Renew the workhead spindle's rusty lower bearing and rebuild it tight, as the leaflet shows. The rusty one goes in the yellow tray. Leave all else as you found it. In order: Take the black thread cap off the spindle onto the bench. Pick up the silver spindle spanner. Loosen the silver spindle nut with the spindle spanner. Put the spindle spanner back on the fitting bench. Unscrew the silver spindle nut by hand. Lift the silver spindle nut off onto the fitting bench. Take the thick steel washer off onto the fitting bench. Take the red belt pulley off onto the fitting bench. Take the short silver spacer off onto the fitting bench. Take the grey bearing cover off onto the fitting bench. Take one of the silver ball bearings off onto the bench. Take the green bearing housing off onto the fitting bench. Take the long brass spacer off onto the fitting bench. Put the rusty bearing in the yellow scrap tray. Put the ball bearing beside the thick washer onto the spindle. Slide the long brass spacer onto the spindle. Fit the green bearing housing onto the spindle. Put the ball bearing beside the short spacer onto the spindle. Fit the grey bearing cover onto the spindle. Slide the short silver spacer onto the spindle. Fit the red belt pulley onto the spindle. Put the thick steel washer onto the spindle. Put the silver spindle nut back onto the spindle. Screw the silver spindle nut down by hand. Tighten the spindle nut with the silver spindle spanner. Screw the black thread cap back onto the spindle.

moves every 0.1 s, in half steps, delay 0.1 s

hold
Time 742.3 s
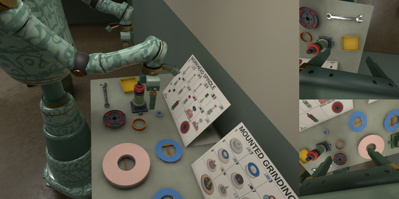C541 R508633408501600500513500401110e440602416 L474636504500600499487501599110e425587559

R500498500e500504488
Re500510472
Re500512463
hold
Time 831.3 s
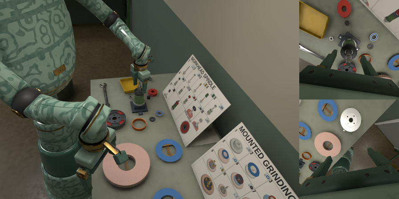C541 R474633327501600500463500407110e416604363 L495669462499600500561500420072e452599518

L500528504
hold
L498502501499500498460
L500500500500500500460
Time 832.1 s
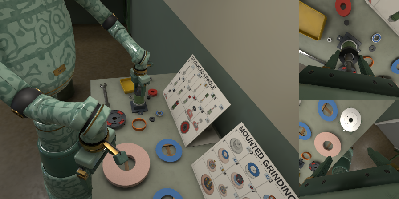C541 R474633327500600500463500407110e416604363 L495672462499600500561500420056e451600518

hold
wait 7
L500468500
L500438500
L500420500
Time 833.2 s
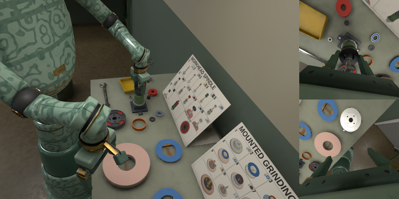C541 R474633327500600500463500407110e416604363 L495666462500600499561500420056e452598520

L498414501
L491414505
L480424509
L449450523e486470543
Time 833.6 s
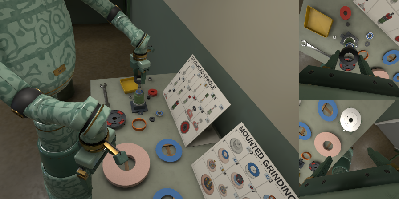C541 R474633327500600500463500407110e416604363 L493648463500600499561499420056e456590526

L418480538
L408516544
L413548541
L435578531
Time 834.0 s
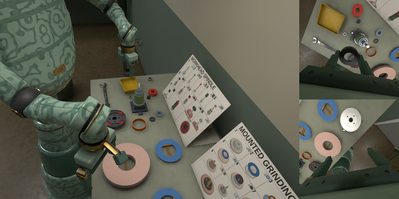C541 R474633328501600500463500407110e416604363 L475651472500600499561500421056e446584538

L456598521
L470606513
L480610509
L487612505e467550466
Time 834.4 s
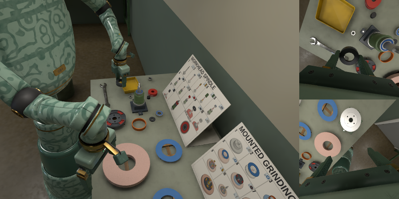C541 R474633327500600500463500407110e416604363 L468675475499600500561500420056e437592535

L492608502e470550460
L496592500
L500570500
L502548499
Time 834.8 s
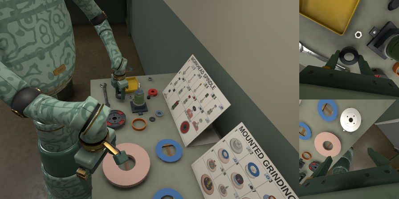C541 R474633327501600500463500407110e416604363 L467697476499600500560500420056e433601527

L500528500
L500512500
L500502500
hold
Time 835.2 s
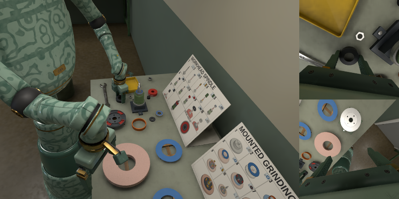C541 R474633327501600500463500407110e416604363 L467699476500600500561500420056e433603525

hold
L500502500500500500516
hold
hold
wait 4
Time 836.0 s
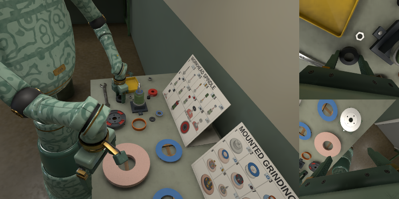C541 R474633327500600500463500407110e416604363 L467700476500600500561500420072e433603525

hold
L500482500
L500456500
L500428500
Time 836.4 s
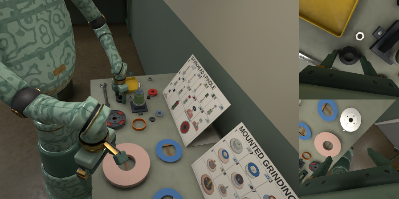C541 R474633327500600500463500407110e416604363 L467697476500600500561500420072e433601527

L502406499
L505394497
L507392496
L512392493500500500484e524462525
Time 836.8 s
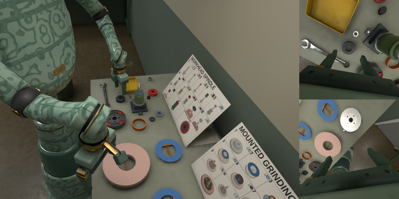C541 R474633327500600500463500407110e416604363 L468676475500600500561499420072e437591536

L521392488
L532398484501500502500
L550408478
L569432467
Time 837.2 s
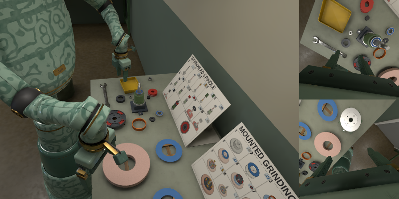C541 R474633327501600500463500407110e416604363 L474653472500600500561499420056e446585538

L587464459
L584498458
L568524465
L544548479e503538454
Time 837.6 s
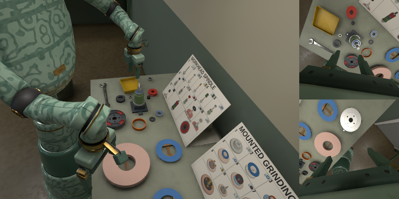C541 R474633327500600500463500407110e416604363 L491648464499600500561500420056e455590526

L518572492
L502582499
L497580502
L498566501
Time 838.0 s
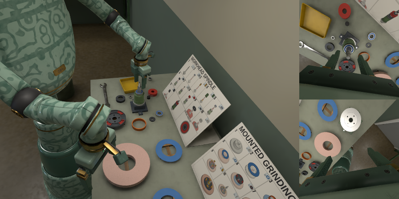C541 R474633327501600500463500407110e416604363 L495663462499600500561501420056e452598519

L498548501
L498528501
L498512501
hold
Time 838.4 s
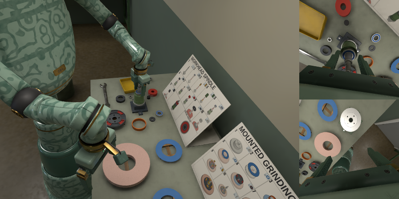C541 R474633327500600500463500407110e416604363 L495672462499600500561500420056e451600517

hold
hold
L498500501500500500460
L498500501500500500460
L500498500500500500460
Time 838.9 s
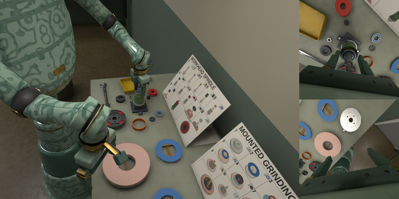C541 R474633327500600500463500407110e416604363 L495672462500600500561500420043e451600517

L500498500500500500490
L500498500500500500490
L500500500500500500490
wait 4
L500472500
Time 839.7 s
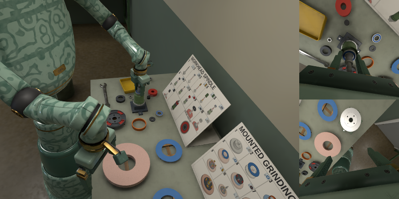C541 R474633327500600500463500407110e416604363 L495672462499600500561500420041e451600517

L500444500
L500426500
L500418500500500500500e515476522
L499416503e516474521
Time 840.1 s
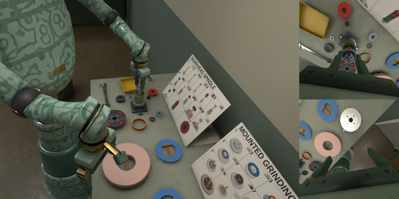C541 R474633327500600500463500407110e416604363 L495658462500600500561500420041e453595522

L501422509
L508440537
L512464569
L515486593
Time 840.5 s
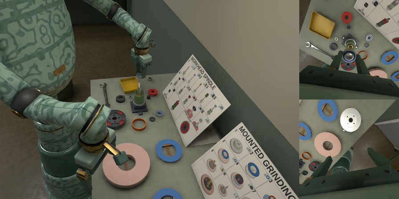C541 R474633327500600500463500407110e416604363 L497645471500600500561500420041e455586530

L516500604e471452558
L517514606e469456550
L517526601e472464539
L517542594
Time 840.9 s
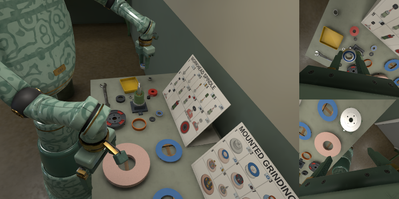C541 R474633327501600500463500407110e416604363 L501648494500600499561500420041e448577542

L514560584
L512576572
L508588558
L506596543
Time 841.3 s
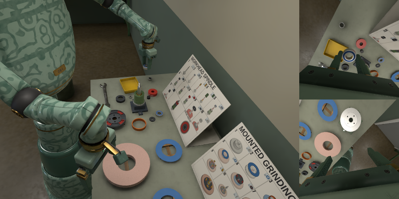C541 R474633327501600500463500407110e416604363 L504665510499600499561500421041e445581541

L505602529
L504604519
L502600511
L501584502
